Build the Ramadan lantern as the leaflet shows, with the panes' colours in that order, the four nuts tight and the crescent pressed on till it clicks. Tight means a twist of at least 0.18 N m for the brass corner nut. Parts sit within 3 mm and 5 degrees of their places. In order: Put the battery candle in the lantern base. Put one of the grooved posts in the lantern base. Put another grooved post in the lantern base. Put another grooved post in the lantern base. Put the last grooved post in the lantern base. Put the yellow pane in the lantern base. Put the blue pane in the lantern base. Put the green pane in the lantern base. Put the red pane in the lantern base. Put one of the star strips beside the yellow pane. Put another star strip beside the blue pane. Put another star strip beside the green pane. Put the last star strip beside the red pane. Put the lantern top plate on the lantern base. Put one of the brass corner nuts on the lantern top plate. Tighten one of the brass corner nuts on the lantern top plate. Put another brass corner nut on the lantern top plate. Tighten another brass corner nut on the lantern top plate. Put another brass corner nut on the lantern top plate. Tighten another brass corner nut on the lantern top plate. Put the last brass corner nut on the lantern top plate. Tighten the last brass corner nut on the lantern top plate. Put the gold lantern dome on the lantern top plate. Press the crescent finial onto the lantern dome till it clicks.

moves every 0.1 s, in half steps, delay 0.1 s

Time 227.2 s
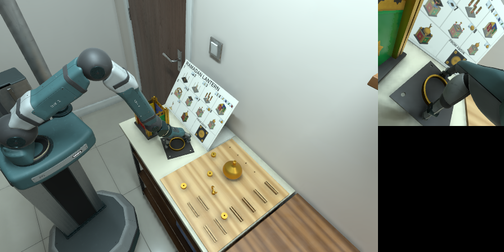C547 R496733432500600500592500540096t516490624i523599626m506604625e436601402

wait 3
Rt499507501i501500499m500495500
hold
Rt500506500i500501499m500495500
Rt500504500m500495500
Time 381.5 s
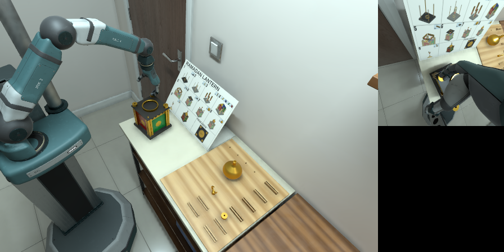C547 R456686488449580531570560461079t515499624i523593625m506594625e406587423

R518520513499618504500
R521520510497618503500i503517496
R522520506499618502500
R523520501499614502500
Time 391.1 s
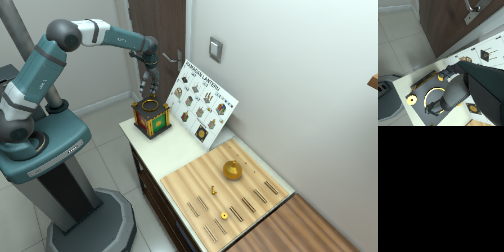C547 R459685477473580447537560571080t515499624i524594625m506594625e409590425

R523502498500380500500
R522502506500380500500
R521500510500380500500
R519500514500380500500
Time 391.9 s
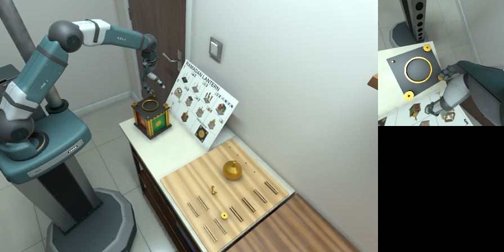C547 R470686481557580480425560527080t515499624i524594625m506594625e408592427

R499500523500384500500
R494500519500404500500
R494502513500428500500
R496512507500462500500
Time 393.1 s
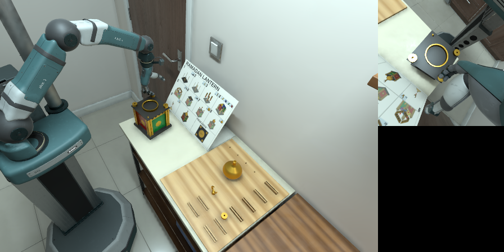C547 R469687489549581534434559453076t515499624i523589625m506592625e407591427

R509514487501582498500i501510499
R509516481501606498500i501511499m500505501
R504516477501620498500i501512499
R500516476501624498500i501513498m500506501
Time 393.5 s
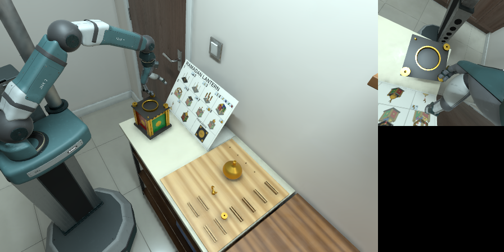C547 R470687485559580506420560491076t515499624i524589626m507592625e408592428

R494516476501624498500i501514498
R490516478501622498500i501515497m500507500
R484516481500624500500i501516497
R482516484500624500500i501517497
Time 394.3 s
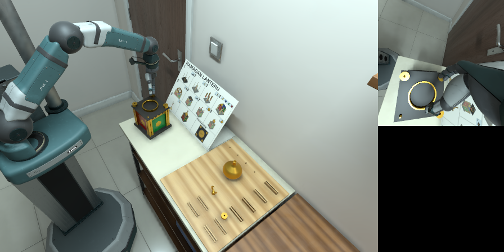C547 R463687476499581441502559580077t515499624i523591626m506593625e410592426

R480518511497620503500m500508500
R481516516497620503500i502520496
R486516519497620503500
R490518521497620503500i503520495
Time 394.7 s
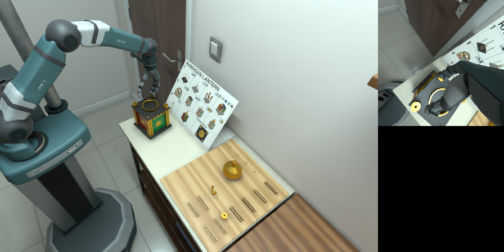C547 R457687479455581462561559553078t515499624i523591626m506593625e409590424

R496518523497620503500i503520495
R500518524499618504500i503521494
R505518525499618504500
R509518523499618504500m501508500
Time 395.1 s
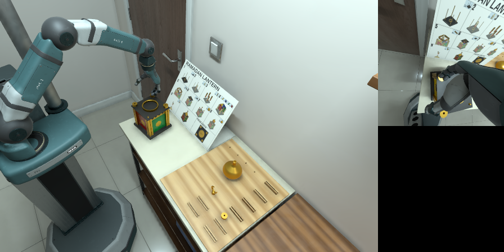C547 R455687485441581508580559492079t515499624i523592626m506594625e407587423

R514518520499618504500i503520495
R517520517499616504500
R521520513499616504500m501507500
R522520508499618502500i504519495
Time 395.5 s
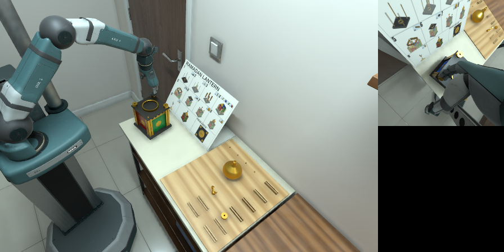C547 R458687491465580549548560437080t515499624i523594625m506595625e406587424

R523520504499618502500m501506500
R524520500499614502500
R520520499500596500500
R514520496500572500500i502519496m501504501
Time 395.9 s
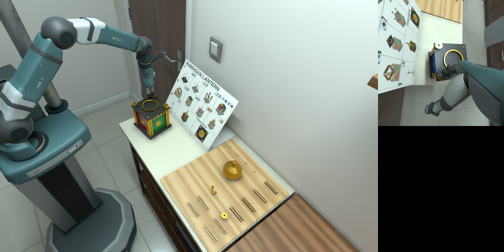C547 R464687492510580559487560421081t515499624i525594625m507596625e406588426

R508520497501540498500
R504522498501518498500m500502501
Ri501519495
Ri501519494m500501501
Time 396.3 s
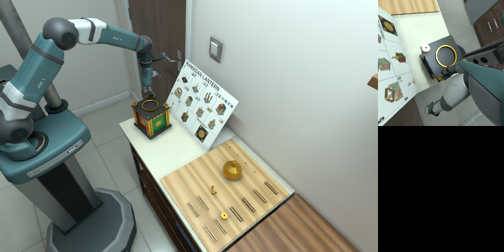C547 R467686491528580553462560429081t515499624i525594626m507597625e406589426

Rt500507500i500509497m500496500
R502522501t500513500i499497498m500489500
Rt500512500i499492499m500489500
Rt500512500i499489500m500488500
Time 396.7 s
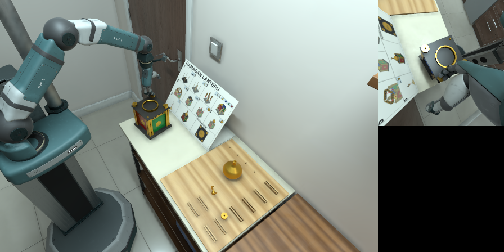C547 R466687491528581552461559429071t515506624i524591625m507592626e407590426

Rt500511500i500487501m500488500
Rt500510500i500488500m500488500
Rt499500500i500499500m500499500
Rt500507499i500496499m500496499
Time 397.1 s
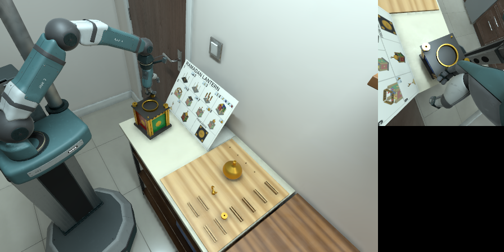C547 R467689492529580553462560430041t515519624i524575626m507576626e407590427

Rt500502500i500497500m500496500
Rt500504499m500496499
Rt501510498i499493499m500493498
Rt500503500i500499500m500498500
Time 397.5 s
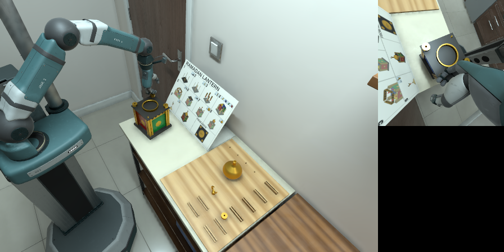C547 R467689492529580553462560430034t515523624i524571625m507572625e407590427

R500498500500496500500t500507499i500497499m500496499
R500486497503480497500t499494501i501503500m500503501
R500474494505462494500
R501478490508438488500i500502501m500503501
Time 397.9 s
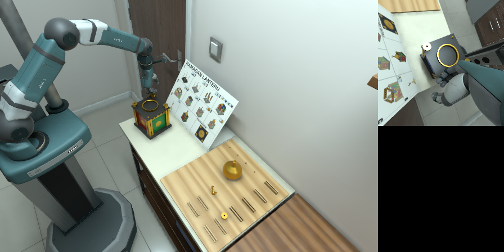C547 R467688492527579555466561429025t515529623i523568625m507568624e406589426

R502492489510418482500
R504504490508408478500
R502504491505406476500
R501504493502406473500
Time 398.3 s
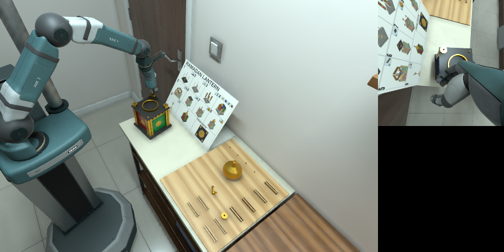C547 R466686490502574567512567427033t515523624i524571625m507571625e405584421

R501506493499408470500
R500508494496408468500
R500508497495408464500
R497508497491406461500
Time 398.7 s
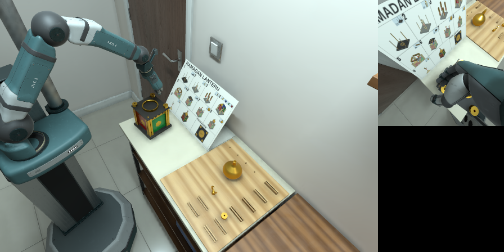C547 R465687489475576559566558453033t515523624i524570626m507571625e404581418

R497510497489408461500
R496510499486408459500
R493512499484408454500
R490510499482408453500
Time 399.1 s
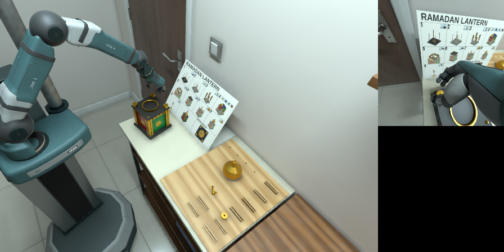C547 R465689487467589532594533505033t515523624i524570626m507571625e404581417

R487510500479408450500
R487508500478410449500
R486506498476412445500
R484504497475414444500
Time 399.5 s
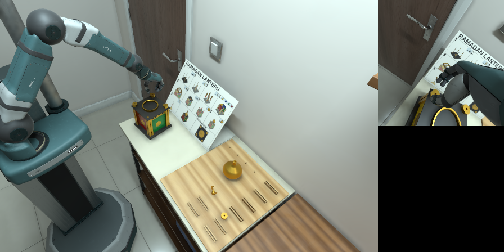C547 R464692486489599503579507561033t515523624i524570626m507571625e402580417

R483502496473418442500
R485504495477434451500
R490508496482452463500
R494514498491474479500
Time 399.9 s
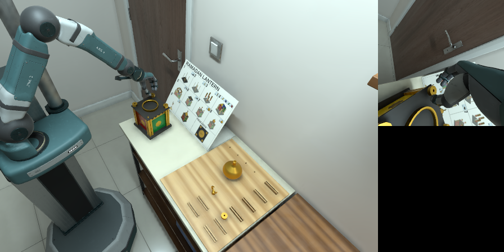C547 R462692485530595491535498594033t515523624i524570626m507571625e399578417

R497520500497490492500
R500520500
R500516500
R500510500
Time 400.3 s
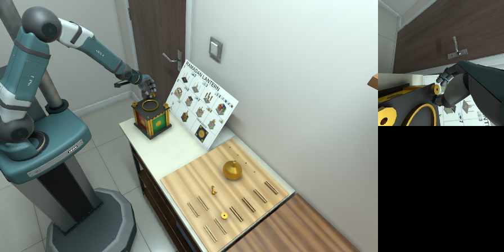C547 R462695485540591491523500597033t515523624i524570626m507571625e399579418

R498508499
hold
hold
hold
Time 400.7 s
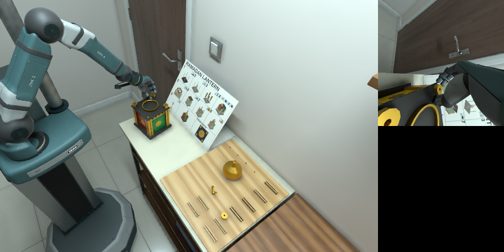C547 R462697484540591491524500597033t515523624i524570626m507571625e400580419

Rt500504500i500495500m500495500
hold
Rt500504500i500494500m500495500
R500500500t500503500i500494499m500495500
R500500500t500503500i500499499m500495500
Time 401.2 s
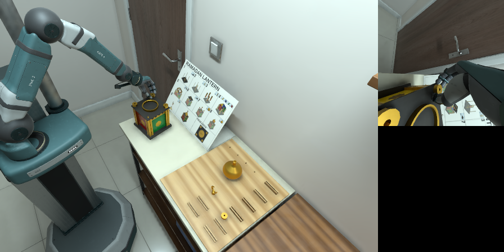C547 R462697485540591491524499597024t515527624i524566626m507565625e400580419

Rt500499500m500495500
Ri500499500m499500500
Rt501510498i499493499m500496498
Rt502521494i499489497m499491496
Ri498488497
R501500498500506506500i498487496m500491496
R503500500502514513500t502521493i498486496m500490496
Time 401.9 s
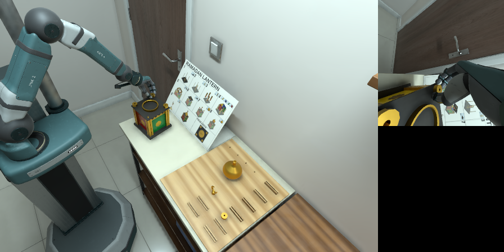C547 R462697485540591491524499597020t515529624i524566626m506562625e400580419

R507500501507528522500t501518494i499487496m500491496
R508500499514542533500
R510498498518552537500t501520494i498488496
R510498495523558538500t502519495i498490497
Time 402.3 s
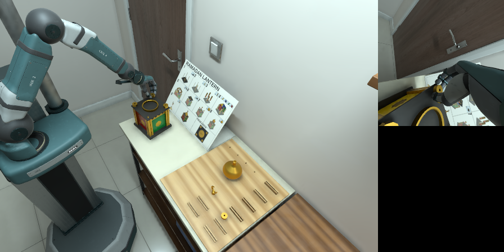C547 R462697485524597490541499591019t514529624i525564625m506561625e401580419

R511498494522554532500t504522493i497489496m499490496
R508500494519544524500t505524492m499488495
R505500497514530515500t506526490i498492497m499486494
R504500495
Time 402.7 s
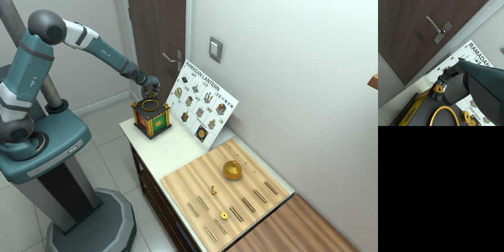C547 R463697485499600501571500570017t513529624i523559624m506562625e403581418

R503500497
hold
hold
R503500497506510505500
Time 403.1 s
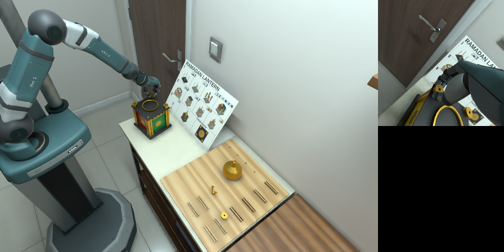C547 R463697485497600504575500566016t514530624i523559624m506562625e403581418

R504500495512522510500
R505502494519532514500
R505502491527540515500
R504502490529544515500
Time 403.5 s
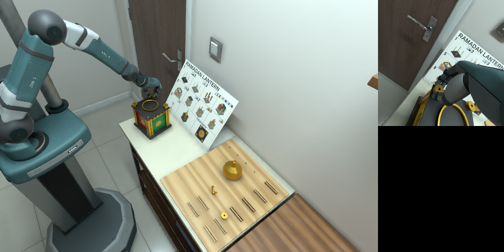C547 R463697485491599515585500553016t513530624i523559624m506563625e403580417

R504504490529540515500
R502504491525532511500
R502506491519524509500
R501506496512514505500t509526490i498489496m499487495
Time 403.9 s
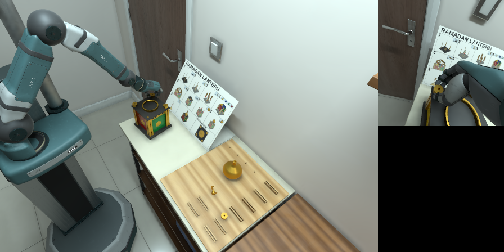C547 R463697484489593536595499530017t511530623i523561625m506562624e403580416

R500504497
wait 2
Rt505514496i499494498m500494498
Rt499500500i500499500m500499500
Rt500498500i500502500m500502500
Rt500496500i500504500m500505500
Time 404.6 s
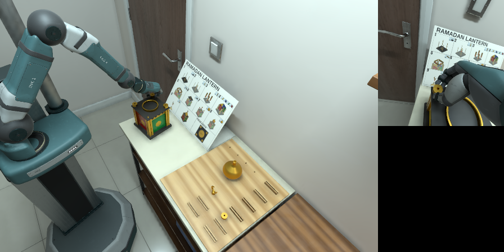C547 R463697484490591540597499526018t511529624i523562625m506561624e403580416

Rt502494500i500508500m500508501
Rt503494501m500510502
Rt503496500m500510502
Rt502499500m500510502
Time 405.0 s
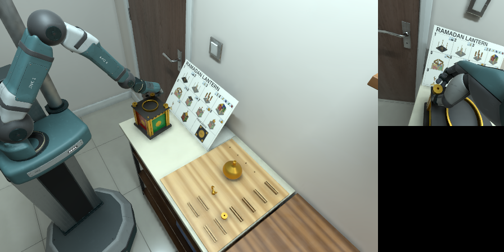C547 R463697484490591540597500526029t513523624i524569625m506566623e403580416

R500504503493492499500t501501500m500509502
R499502504483480496500m500507503
R498498509469462487500m500499501
R496498510459442477500t500501500m500495499
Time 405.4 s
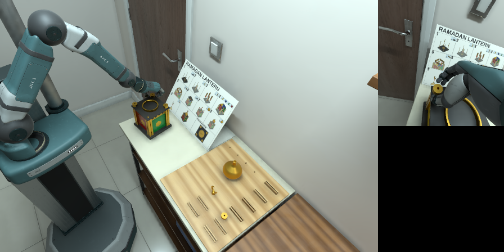C547 R463697484489593534595500531036t515522624i524570625m506576626e403580416

R495498512452428469500m500495499
R492498509455420464500i500501500
R491500508460420458500
R489500504465420451500
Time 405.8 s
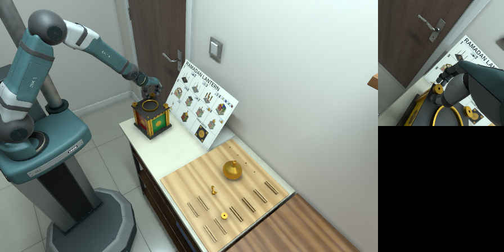C547 R463697484500600501570499571033t515523624i524570625m506571625e403580418

R487502502474432454500
R492502501483450462500
R494502500491470474500
hold
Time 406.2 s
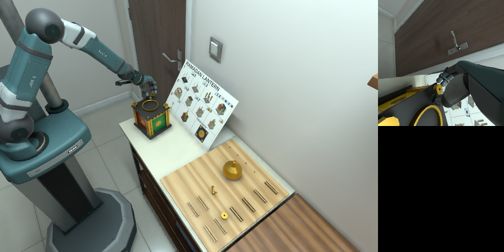C547 R462697484534593490530500596033t515523624i524571625m506571625e401580419

hold
R500500500500500500500
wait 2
Rt500504500i500496500m500495500
hold
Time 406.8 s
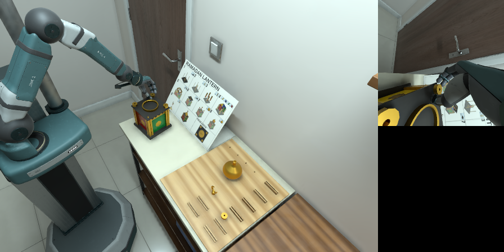C547 R462697484540591490524500597033t515523624i524571625m506571625e400580419

Rt500504500m500495500
Rt500504500i500496500m500495500
Rm500495500
Rt500499500i500496500m500495500
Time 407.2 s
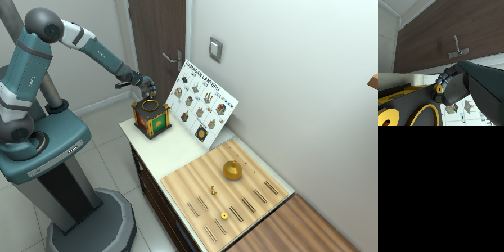C547 R462697485540591491524500597023t515528624i524567625m506564625e400580419

Rt500504499i500498500m500498499
Rt501515496i499494498m500494497
Rt503526491i498489496m499490494
Rt503528490i498487496m499488495
R500500500502506504500i498485495m499488494
R503500500502514513500m500488495
R506498500507528522500
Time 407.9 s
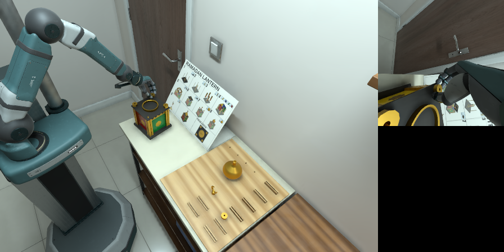C547 R462697485537592491526499596019t514530624i524566625m506562625e400580419

R507498498514542533500
R508498497518552537500
R510498495523558538500
R508498497522556532500t509527490
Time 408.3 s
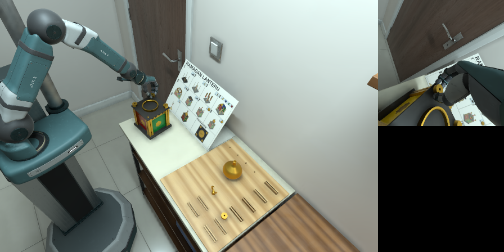C547 R462697485513599493554499584018t510530624i524565625m507562625e402580418

R507498495520546525500
R503498497514530515500t512527490i499493498m499487495
R501498498508514507500
Rt514527490m498486494
